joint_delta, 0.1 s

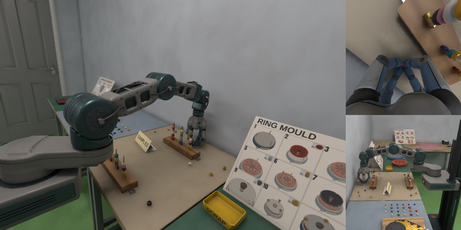R joints 30 -35 68 43 0 69 -89, 739 -27 19, 0 0 -100, -9 100 0, 11, tips 0 -16 157, 15 0 157, 0 14 157, -15 0 157. Torso joints 572. Base. Camera 79 -560 442, 64 71 -31, 76 -65 7

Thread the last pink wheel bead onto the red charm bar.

R517512498503499498472502t500500500i501500500m500501501r499500500 B500500500
